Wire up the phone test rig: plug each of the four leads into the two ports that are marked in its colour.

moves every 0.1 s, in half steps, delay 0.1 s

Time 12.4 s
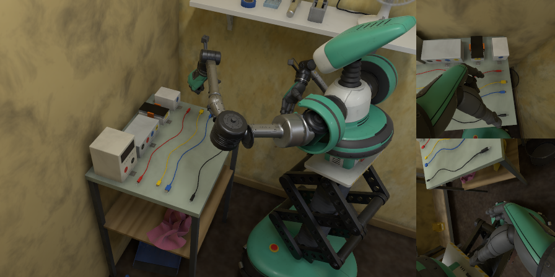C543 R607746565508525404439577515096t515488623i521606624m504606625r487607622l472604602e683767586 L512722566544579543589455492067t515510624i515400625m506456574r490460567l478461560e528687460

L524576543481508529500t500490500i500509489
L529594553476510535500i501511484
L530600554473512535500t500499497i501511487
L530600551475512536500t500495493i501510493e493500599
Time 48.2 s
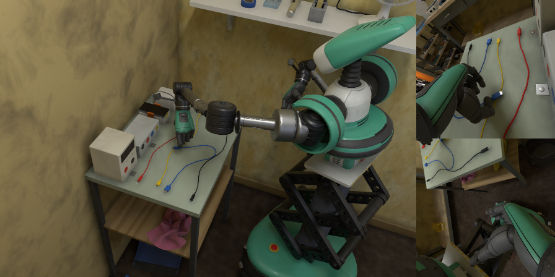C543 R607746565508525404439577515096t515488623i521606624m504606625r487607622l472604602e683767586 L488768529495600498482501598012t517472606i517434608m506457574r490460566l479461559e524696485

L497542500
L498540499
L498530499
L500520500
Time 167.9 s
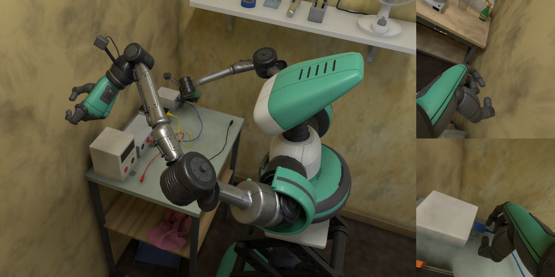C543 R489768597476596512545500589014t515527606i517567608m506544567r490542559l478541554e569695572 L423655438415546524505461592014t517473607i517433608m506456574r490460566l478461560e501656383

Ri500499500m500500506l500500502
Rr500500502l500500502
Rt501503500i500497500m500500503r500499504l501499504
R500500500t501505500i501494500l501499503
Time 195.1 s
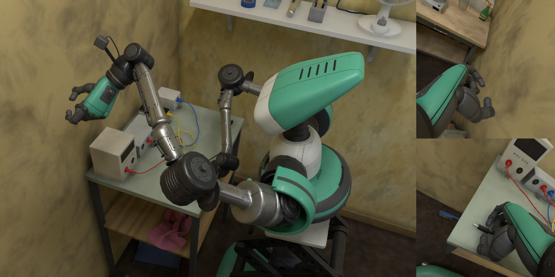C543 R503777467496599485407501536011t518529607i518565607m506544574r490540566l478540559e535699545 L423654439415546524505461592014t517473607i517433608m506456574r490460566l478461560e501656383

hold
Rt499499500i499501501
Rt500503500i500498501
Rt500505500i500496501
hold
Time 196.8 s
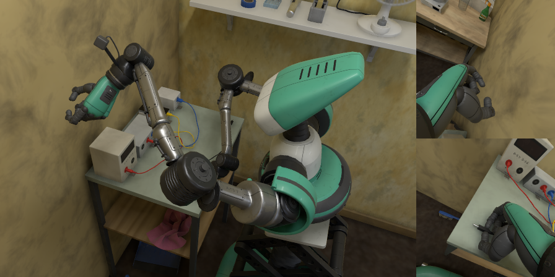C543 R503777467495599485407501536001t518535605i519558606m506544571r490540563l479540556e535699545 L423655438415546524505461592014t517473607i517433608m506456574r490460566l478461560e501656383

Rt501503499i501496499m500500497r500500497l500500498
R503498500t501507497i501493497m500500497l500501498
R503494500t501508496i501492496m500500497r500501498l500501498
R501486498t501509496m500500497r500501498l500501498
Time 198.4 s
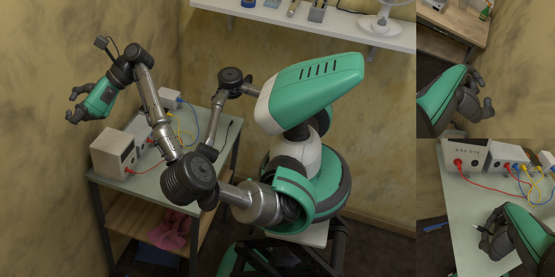C543 R490766475487596475456517588000t518536606i518556608m506545564r490542557l478541551e534702544 L423655438415546524505461592014t517473607i517433608m506456574r490460566l478461560e501656383

R450490534487560497500t501508496i502492495
R447492539487562497500t501509495i502491494
R445494540488562495500t501509496
R449500539488554495500
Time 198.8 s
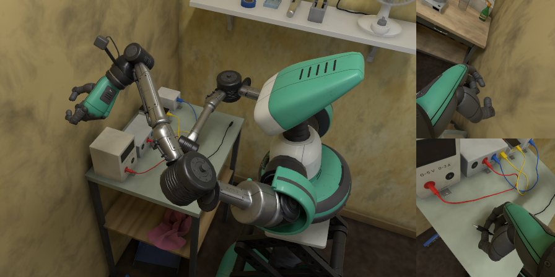C543 R479764482478594473498527596000t518536606i519556608m506545563r490543556l478541551e533704542 L423655438415546524505461592014t517473607i517433608m506456574r490460566l478461560e501656383

R459510533490546497500
R472516524493532499500
R486516514496518499500
R495510506t500508496i501492495
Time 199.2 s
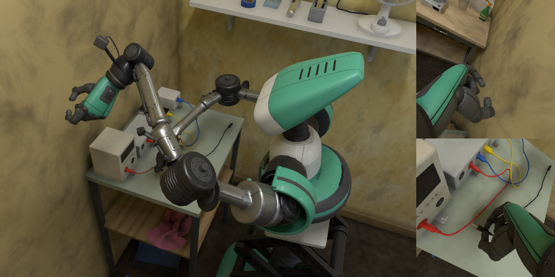C543 R471765488472593475530533589000t518536606i519556608m506545563r490543556l478541551e532707540 L423655438415546524505461592014t517473607i517433608m506456574r490460566l478461560e501656383

R499502502500502500500t500505498i501494497
Rt500504498i501495497
Rt500504499
R499500502m500500501
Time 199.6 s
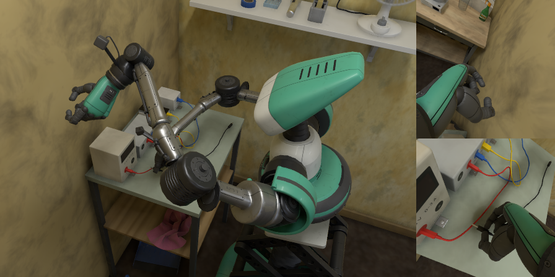C543 R470767489472593475533534588000t518536606i519556608m506545563r490543556l478541551e532708539 L423655438415546524505461592014t517473607i517433608m506456574r490460566l478461560e501656383

R491500505
R482500509
R468498513
R457498517
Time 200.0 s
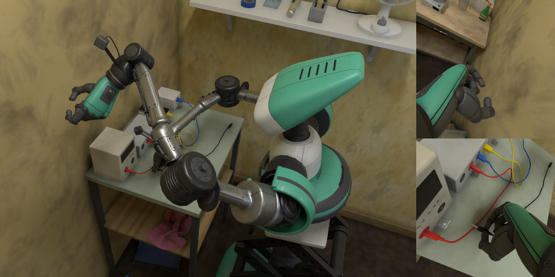C543 R468767490472593475533534588000t518536607i519556608m506545563r490543556l478541551e532707539 L423655438415546524505461592014t517473607i517433608m506456574r490460566l478461560e501656383

R452498520
R454498521
R458498519500500500500
R464500514
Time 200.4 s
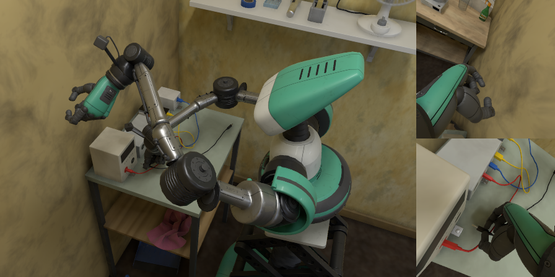C543 R459767494472593475533534588000t518536607i519556608m506545564r490543556l478541551e530707535 L423655438415546524505461592014t517473607i517433608m506456574r490460566l478461560e501656383

R474500509
R482500506
R486498504
R488498505
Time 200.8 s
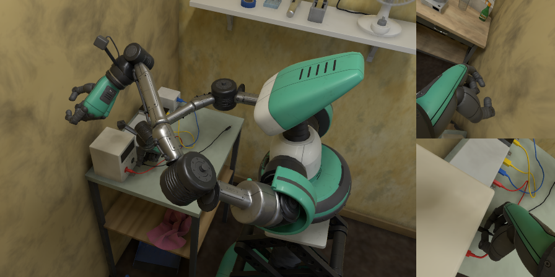C543 R453767496472593475533534588000t518536607i519556608m506545564r490543556l478541551e528706532 L423655438415546524505461592014t517473607i517433608m506456574r490460566l478461560e501656383

R491498505
R492500504
Ri501494496
Rt502506497i501493495m500500499
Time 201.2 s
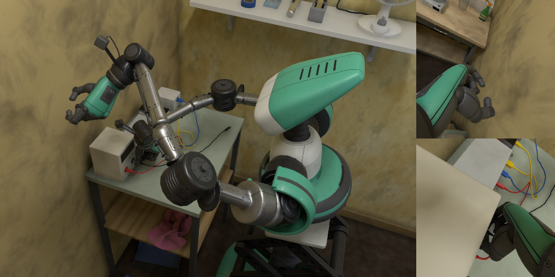C543 R451767497472593475533534588000t517536607i518556608m506545564r490543556l478541551e528706530 L423654438415546524505461592014t517473607i517433608m506456574r490460566l478461560e501656383

Rt502507496
Rt503508496i502492495
Rt503509496i502491495
Rt503513494i503488493m500500501
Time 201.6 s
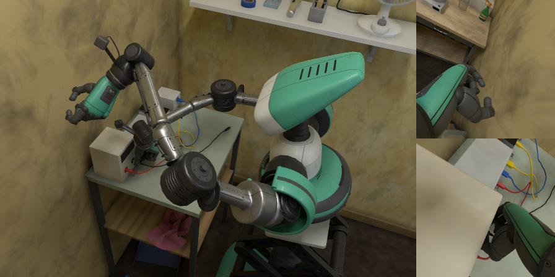C543 R451767497472593475533534588000t517536607i519556608m506545563r490543556l478541551e528706530 L423654438415546524505461592014t517473607i517433608m506456574r490460566l478461560e501656383

R497500503t504521487i504481486r500499501l500500501
R495500503t505528480i506476479
R491500505t506528479i507475478
R488500505r500501499l500500499
R486500507t505525482i506476481m500500499
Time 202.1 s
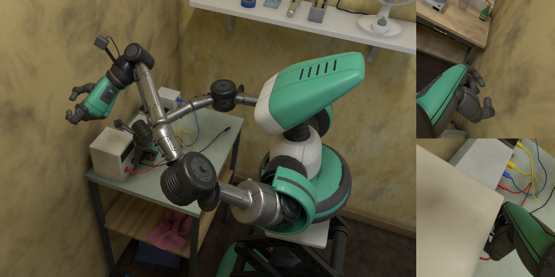C543 R450767497472593475533534588000t517537607i519556608m506545564r490542557l478541552e527706530 L423654438415546524505461592014t517473607i517433608m506456574r490460566l478461560e501656383

R484500507502502501500t506527479i507474478
R481500507502504510500
R485502506506508518500
R486502507509508523500
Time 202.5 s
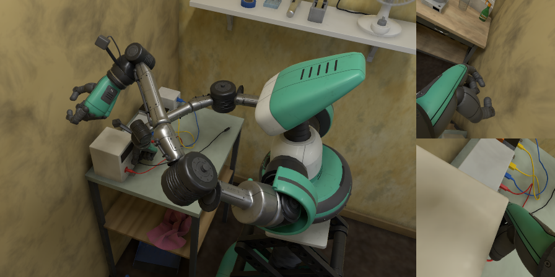C543 R449767498470592476533534588000t516537606i518557608m506545563r490543556l478541551e527706529 L423654438415546524505461592014t517473607i517433608m506456574r490460566l478461560e501656383

R484502507508508522500
R484500507506506515500
hold
R485500508500502503500
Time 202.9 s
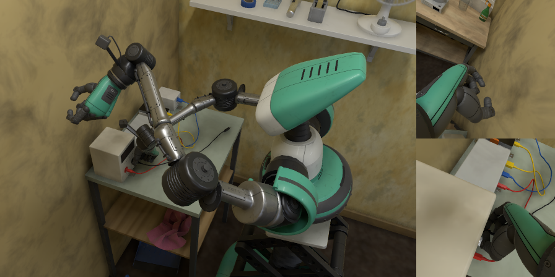C543 R448767498457589482533534588000t515538606i518557608m506545563r490543556l478541551e528706531 L424654438415546524505461592014t517473607i517433608m506456574r490460566l478461560e501656383

hold
Rt505521485i505479485
R493500505t502508496i502492496
R499500502t500499500i500501500
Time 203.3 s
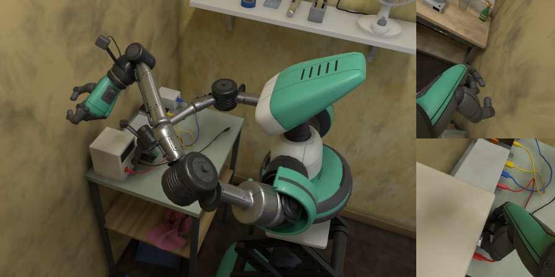C543 R448767498456588482533534588000t514538606i518557608m506545563r490543556l478541551e528706531 L424654438415546524505461592014t517473607i517433608m506456574r490460566l478461560e501656383

R502502501
Rt500498500i499502500
Rt500497500i499503500
Rt501494501i499506500m500500502r500499501l500499501
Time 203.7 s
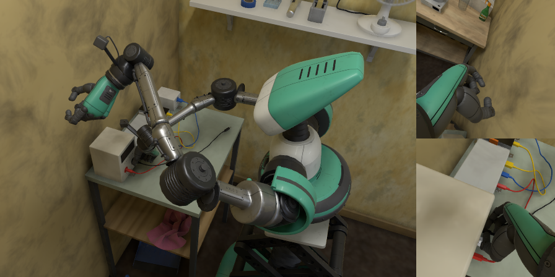C543 R448767498456588483533534588000t514536606i518558608m506545563r490543556l478541551e528706532 L423655438415546524505461592014t517473607i517433608m506456574r490460566l478461560e501656383

Rt502492501i499506500m500499506r500500503
Rt503493501r500499505l501498505
Rt502498500m500500506r500497505l501499504
Rm500500506r500498506l501498504
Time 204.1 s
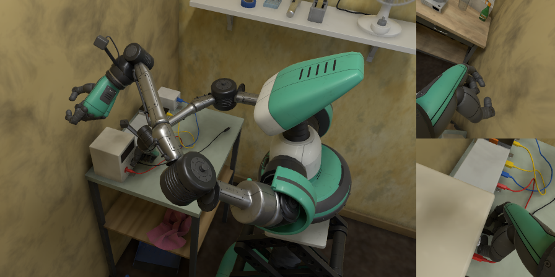C543 R448767498456588483533534588012t517528607i517565608m506544568r490542560l478540554e528706532 L423655438415546524505461592014t517473607i517433608m506456574r490460566l478461560e501656383

R501496498i500501499m500500505l501500504
R503490497
R507482498r500500502l500500503
R514470499m500500501
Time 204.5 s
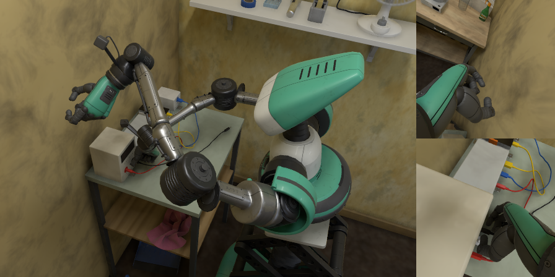C543 R448766498456588483533534588011t517529606i517566608m506544573r490541565l479539558e528706532 L423655438415546524505461592014t517473607i517433608m506456574r490460566l478461560e501656383

R524462499501502498500t500499500l500500501
R542464509500508497500
R560472519498516496500
R577484536498522493500
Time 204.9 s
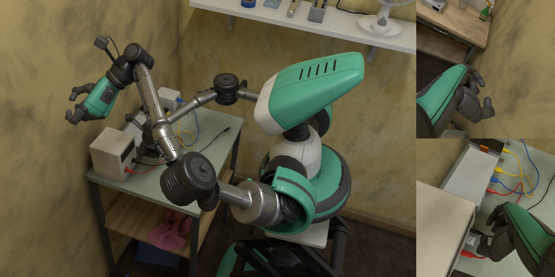C543 R455759499456588484537534587012t517528606i517566608m506543574r490540566l479539560e530703536 L423655438415546524505461592014t517473607i517433608m506456574r490460566l478461560e501656383

R588492545499528492500e535492558
R594498556498538490500e538472558
R595500561497546487500e539454553
R592500567497550485500e541456550
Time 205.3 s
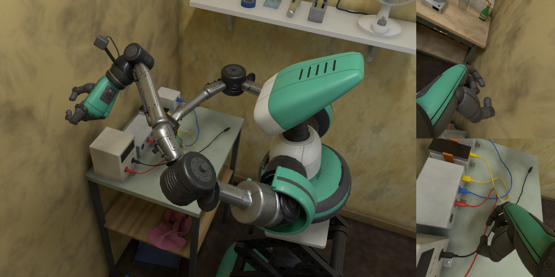C543 R472757509457590493556533576012t517528606i517566608m506543574r490540566l479539560e537700548 L423655439415546524505461592014t517473607i517433608m506456574r490460566l478461560e501656383

R591502569497554485500e544458544
R589502572497556485500e550472547
R590500573497558485500e555472546
R591504571499558483500e558488546
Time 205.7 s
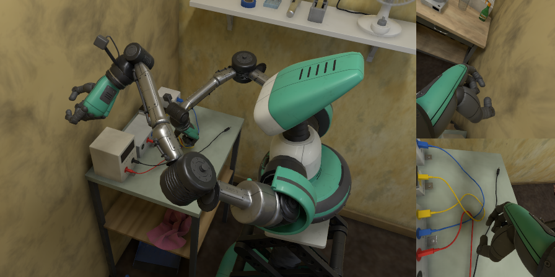C543 R491758523466594505582528549012t517528606i517566608m506543574r490540566l479539560e546692558 L423655438415546524505461592014t517473607i517433608m506456574r490460566l478461560e501656383

R589500572497558485500e569494548
R590502573497556485500
R590502573497556485500
R589502572497556485500
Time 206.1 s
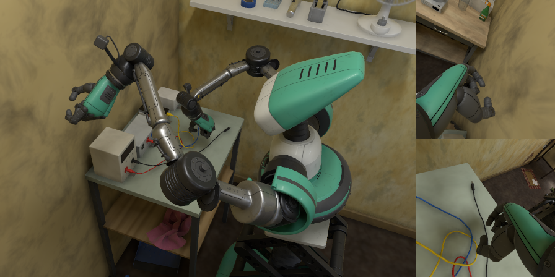C543 R509758538479597514597520513012t517528606i517566608m506543574r490540566l479539560e560691568 L423654438415546524505461592014t517473607i517433608m506456574r490460566l478461560e501656383

R587502570497556485500
R583504569497554485500
R578508566497552485500
R562518554497548487500
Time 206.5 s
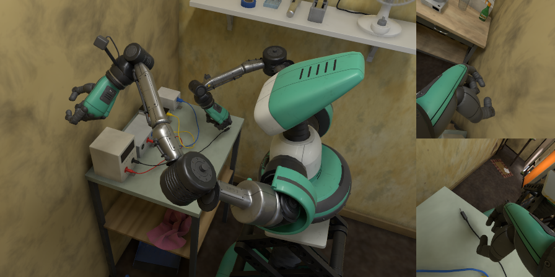C543 R528759552495598517596510474012t517528606i517566608m506543574r490540566l479539560e578694575 L423655439415546524505461592014t517473607i517433608m506456574r490460566l478461560e501656383

R545528540499540489500
R523532522501528493500
R508526509501516496500
R500514503
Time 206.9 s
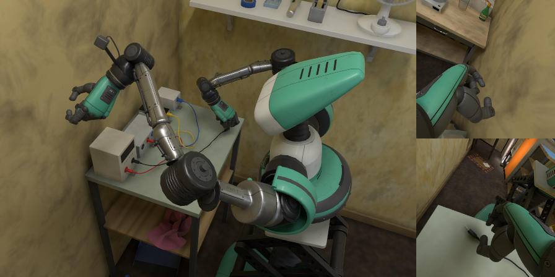C543 R536765560505599516587503451012t517528606i517566608m506543574r490540566l479539560e587697577 L423655439415546524505461592014t517473607i517433608m506456574r490460566l478461560e501656383

R500504500500502500500
hold
hold
hold
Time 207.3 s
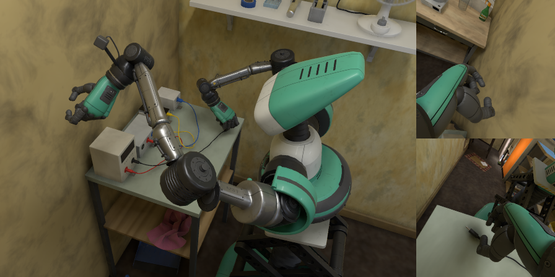C543 R536766560506599516586503449012t517528606i517566608m506543574r490540566l479539560e587697577 L423655439415546524505461592014t517473607i517433608m506456574r490460566l478461560e501656383

hold
R498500499
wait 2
R500498500
hold
R500500500
R502510501
R503522505
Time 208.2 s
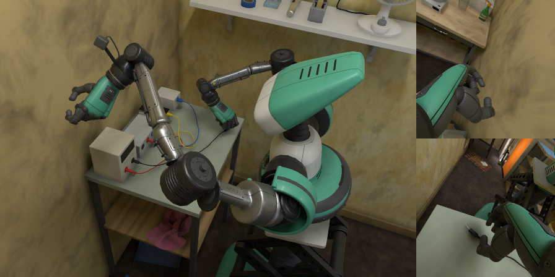C543 R536766560506599516586503449012t517528606i517566608m506543574r490540566l479539560e587697577 L423655439415546524505461592014t517473607i517433608m506456574r490460566l478461560e501656383

R504536508
R504542508
R504540508
R503532505e493502499
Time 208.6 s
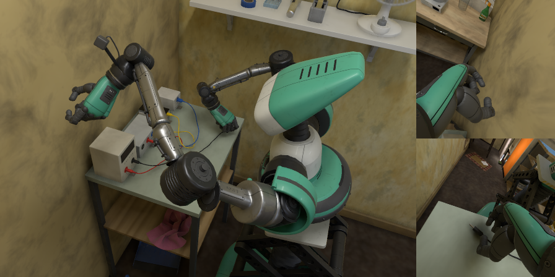C543 R536772561506599516586503449012t517528606i517566608m506543574r490540566l479539560e586699577 L423655439415546524505461592014t517473607i517433608m506456574r490460566l478461560e501656383

R502522504
R500514503
hold
hold
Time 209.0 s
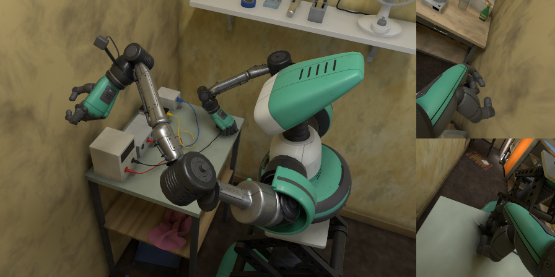C543 R537777562506599516586503449012t517528606i517566607m506543574r490540566l479539560e585699576 L423655438415546524505461592014t517473607i517433608m506456574r490460566l478461560e501656383

Ri500499501
Rt500501500
Rt500503500i500498501
Rt500505500i500496501
hold
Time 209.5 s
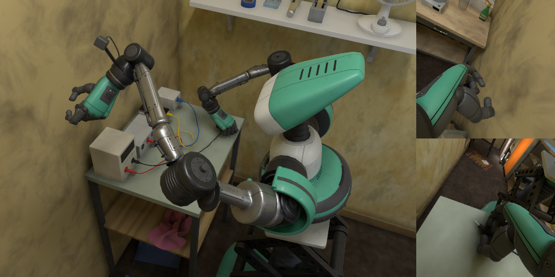C543 R537777562506599516586503449010t517529606i518565607m506543574r490540566l479539560e585700576 L423655438415546524505461592014t517473607i517433608m506456574r490460566l478461560e501656383

Ri500496501
Ri500496500
Rt500501500i500495500
Rt500502500
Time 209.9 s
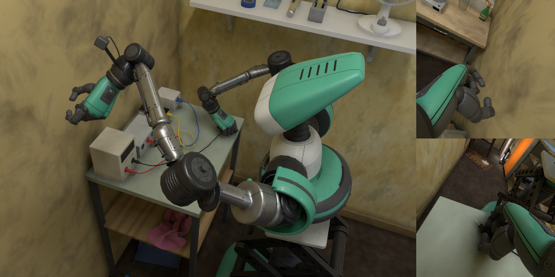C543 R537777562506599516586503449005t517533606i518562607m506543574r490540566l479539560e585700576 L423654438415546524505461592014t517473607i517433608m506456574r490460566l478461560e501656383

R499504502t500502500i500496501
Rt500503500i500496501
Rt500498500i500500501
Rt500500499i500498499m500500499r500500499l500500499
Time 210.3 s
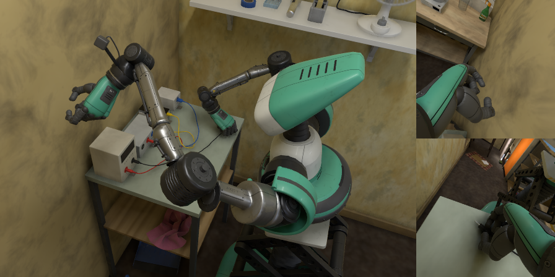C543 R537777562506599516586503449002t517535606i518559608m506543574r490540566l479539560e585700576 L423654438415546524505461592014t517473607i517433608m506456574r490460566l478461560e501656383

Rt501502498i501498498m500500497r500500497l501500497
hold
Ri500497499m500500497r500500497
Ri500497500m500500497r500500497l500500497
